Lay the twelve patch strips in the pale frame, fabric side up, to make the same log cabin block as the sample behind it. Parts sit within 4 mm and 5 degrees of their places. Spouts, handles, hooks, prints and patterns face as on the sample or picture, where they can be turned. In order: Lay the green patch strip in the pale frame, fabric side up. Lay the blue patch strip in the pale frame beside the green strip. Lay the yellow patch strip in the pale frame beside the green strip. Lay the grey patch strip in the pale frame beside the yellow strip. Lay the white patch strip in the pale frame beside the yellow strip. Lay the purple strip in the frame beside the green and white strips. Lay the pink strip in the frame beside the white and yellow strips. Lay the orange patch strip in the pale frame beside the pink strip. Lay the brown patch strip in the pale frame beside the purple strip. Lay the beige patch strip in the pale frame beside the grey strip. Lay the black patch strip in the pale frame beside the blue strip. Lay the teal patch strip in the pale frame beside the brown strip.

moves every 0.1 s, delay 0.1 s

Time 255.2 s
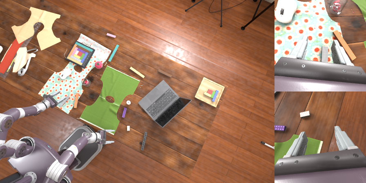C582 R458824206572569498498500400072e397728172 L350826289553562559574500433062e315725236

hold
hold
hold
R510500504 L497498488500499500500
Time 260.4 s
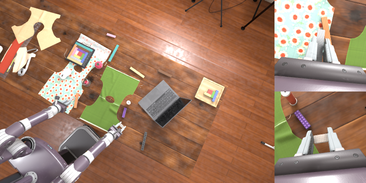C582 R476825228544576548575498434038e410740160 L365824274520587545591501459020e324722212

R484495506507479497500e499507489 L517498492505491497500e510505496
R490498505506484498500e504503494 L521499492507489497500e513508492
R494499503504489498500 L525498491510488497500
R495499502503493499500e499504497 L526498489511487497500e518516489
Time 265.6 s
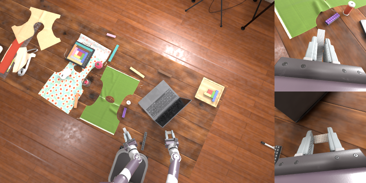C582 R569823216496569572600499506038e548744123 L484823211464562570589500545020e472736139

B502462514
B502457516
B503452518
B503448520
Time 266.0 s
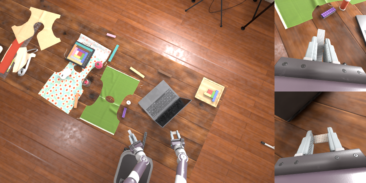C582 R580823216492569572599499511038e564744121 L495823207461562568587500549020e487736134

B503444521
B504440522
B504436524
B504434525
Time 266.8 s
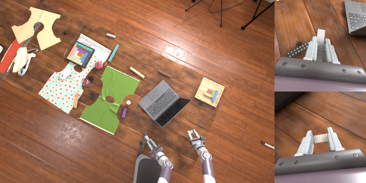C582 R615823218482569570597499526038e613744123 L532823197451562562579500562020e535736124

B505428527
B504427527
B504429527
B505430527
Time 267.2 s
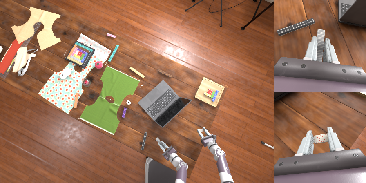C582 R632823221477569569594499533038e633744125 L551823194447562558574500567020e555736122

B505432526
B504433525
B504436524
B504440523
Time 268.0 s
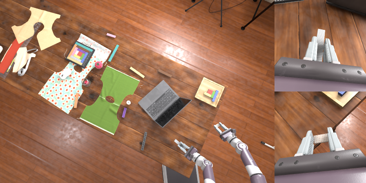C582 R665823231467569564589499546038e684744137 L589823192439562549563500578020e607736122

B502463514
B502468512
B501474510
B501480507
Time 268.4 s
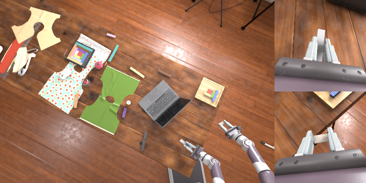C582 R673823234464569563587500549038e693744141 L598823193437562547560500580020e617736123

B500486505
B500493503
B501496502
B505493502
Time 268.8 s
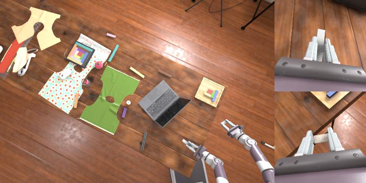C582 R675823235464569563586499551038e699744143 L602823193436562546559500581020e623736123

B509485504
B515477507
B520469509
B524461511
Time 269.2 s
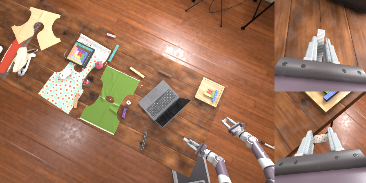C582 R679823241463569562585499552038e703744148 L606823197436562546558500581020e627736127

B528455512
B532450514
B534447515
B535444516
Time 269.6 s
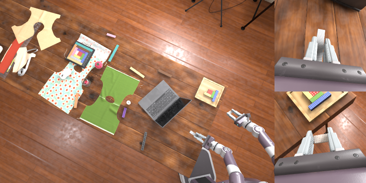C582 R692823261460569561583499556038e721744170 L621823214434562543554500584020e647736146

B536443516
B537443516
B536444516
B534447516
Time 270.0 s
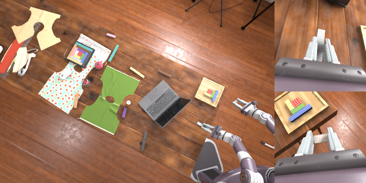C582 R705824282457569558580500560038e738744192 L637823232432562539550501587020e665736165

B532449515
L499499498501500500500 B529454513
B525460511
B521467509
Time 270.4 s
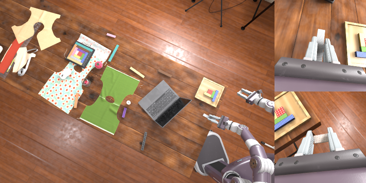C582 R714824299455569557578500563038e749744208 L647823245430561537547500588020e677736178

B516474507
B511482505
B506490503
hold
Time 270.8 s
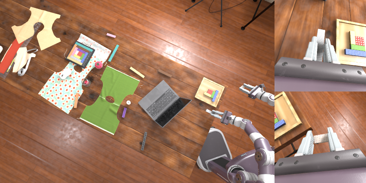C582 R719823307454569556577500564038e756743219 L653823253429561535545500589020e685736187

hold
hold
hold
hold
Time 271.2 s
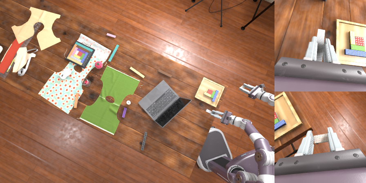C582 R718823307454569556577499564038e757744220 L652823253430561536545500589020e685736188

hold
hold
hold
hold
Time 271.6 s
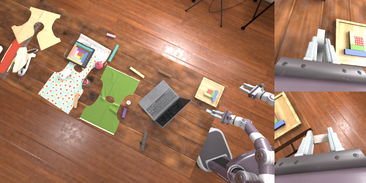C582 R718823307454569556577499564038e757744220 L653823253430561536545500589020e685736188

hold
R488498504500498500500 L498502512
R474498509500496500500 L496504527
R461499513500494500500 L494506540
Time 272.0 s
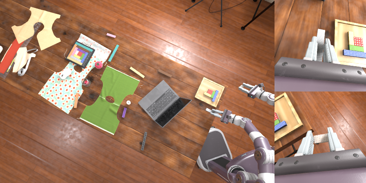C582 R713823309452569554575499566038e754744223 L652824259429561535545500589020e685739192

R454499516500493500500 L493507547
R451499517501493500500 L494506546
R451498516501493501500 L495505540
R455498514501494501500 L496503530
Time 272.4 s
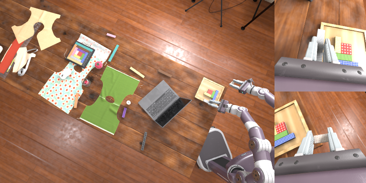C582 R693823317447569549567499574038e744748233 L649828278429562535544501590020e684748205

R461498512501495500500 L498501520
R470499509500496501500 L499499510
R480499506500498501500
R490498502 L500498500
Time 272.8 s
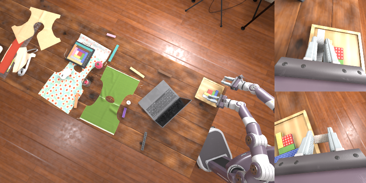C582 R679824322444569546563500578038e737752239 L649828284430561536545500589020e684751208

hold
R500498499
hold
L500500499
L498504502500499500500
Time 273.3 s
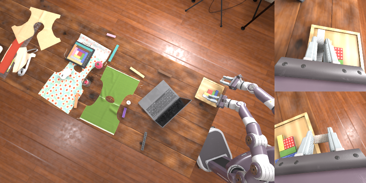C582 R679823322444569546563500578038e737752239 L649828284430561536545500589020e684751208

L496509505
L495510505
L495508503
L497508500
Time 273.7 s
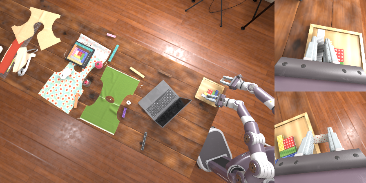C582 R679823322444569546563500578038e737752239 L647832286429561535544500590020e683756210

L500508499
L503505501
L505501502
L504500501
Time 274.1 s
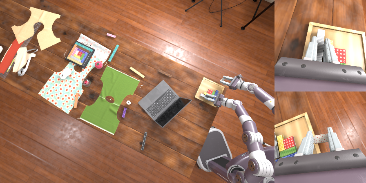C582 R679823322444569546563500578038e737752239 L647835287429561535544500590020e684758211

L502500500500500500510
L500500499500500500508
L500499499
hold
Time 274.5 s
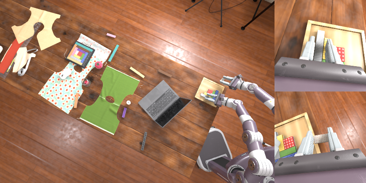C582 R679823322444569546563500578038e737752239 L648835287429561535544500590028e684759211

hold
hold
L497486497500501499500
R499499498 L493474494500502498534
R491500492500498500500 L482470485498505496500
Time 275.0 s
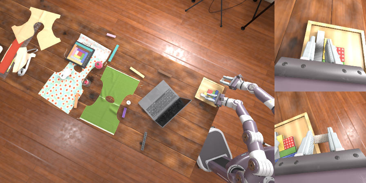C582 R679824322444569546563500578038e737752239 L647832287430562536545499589028e683753209

R482501485501496500500 L471473476496509494500
R472503478501494500500 L464481469495512492500
R465504474500492500500 L461488466494512492500
R463504473500491500500 L461494466494512493500
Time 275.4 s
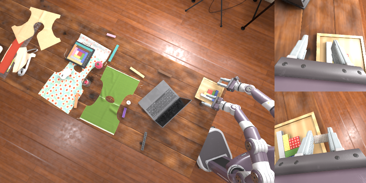C582 R669825316441569542558499582038e732754237 L635822277442570542558499582062e671736198

R464504473500491500500 L461497466495512494500
R469503476500493500500 L462499465495512495500
R474502480500494501500 L462499465496511496500
R481502484500495501500 L461499466497511497500
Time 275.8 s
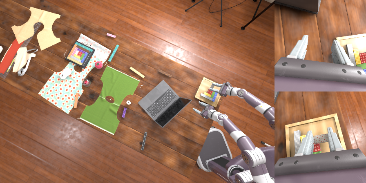C582 R654827305437569535548499588038e725756234 L617821262457578546572500569062e659728187

R487500489 L461499465498511499500
R494499495500499500500 L463500465501511501500
R499499497500499500500 L464501466504510503500
L469500470506509504500
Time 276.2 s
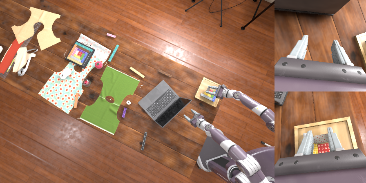C582 R649827302435569533544499590038e723756233 L600821247466578552583499556062e651729176

L476500475508507505500
L480500480509506506500e497519481
L483501482509506505500e490510489
L483502483510505505500e485508491
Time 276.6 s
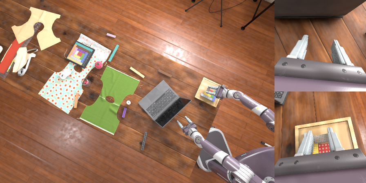C582 R649827301435569532544499590038e723756233 L589822237467568565589499546062e648737167

L483501483511505506500e484509491
L486501486509504505500e485509493
L492501490506502503500
L497500495503501502500
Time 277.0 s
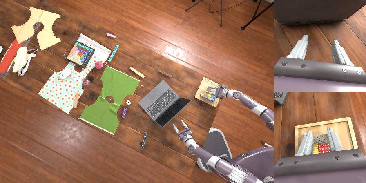C582 R649827302435569532544499590038e723757233 L582823231467557575592499540062e643740164

hold
hold
hold
hold
hold
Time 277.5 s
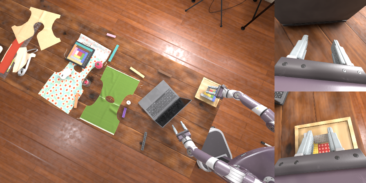C582 R649827302435569532544499590038e723757233 L581823230467554577592500539062e642741163

hold
R502499500 L502498500
hold
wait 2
R500505503
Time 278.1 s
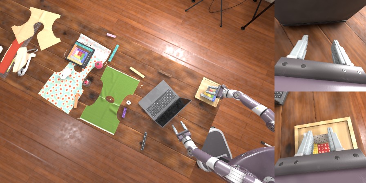C582 R649827302435569532544499590038e723757233 L581823230467555577592500539062e642741163

R498512507500501500500
R499514506
R501511502
R504505497
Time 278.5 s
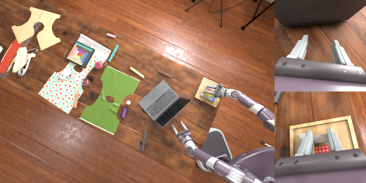C582 R648833304435569533545499590038e722762235 L581823230467555577592500539062e642741163

R505500494
R504499495
R502500497500500500510
R501500499500500500508
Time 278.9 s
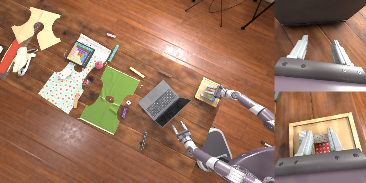C582 R649834302435569533545499589048e723762234 L581823230467555577592500539062e642741163

hold
hold
hold
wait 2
R503486498500502500500
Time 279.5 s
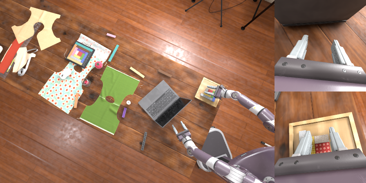C582 R649834303435569533545499589046e723762234 L581823230467555577592500539062e642741163

R505475495499504499516
R508475488499510498500
R512482482498515497500
R515489479499517498500
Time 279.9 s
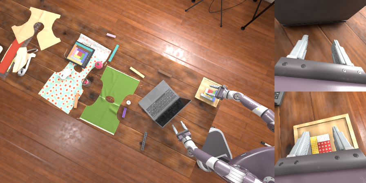C582 R651826299440570539554499584062e723748229 L581823230467555577592500539062e642741163

R516494479500518499500
R516497479501519500500
R516499479502518501500
R516500478503518502500e499492477
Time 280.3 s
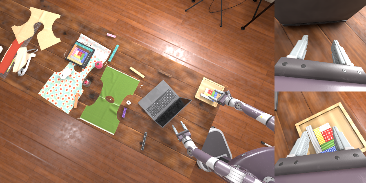C582 R656823292451570551572499569062e722741222 L581823230467555577592500539062e642741163

R516499479505518503500e497493478
R516499480506517503500e497497478 Le500499500
R515499480507516503500
R514499482507515503500
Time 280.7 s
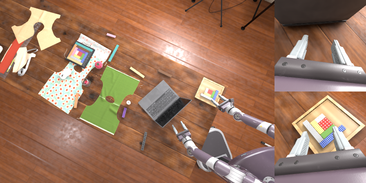C582 R663823282465564569589499546062e722739209 L581823230467555577592500539062e642741163

R513499484506513502500
R510500487505510501500
R506499492504507501500
R504500496
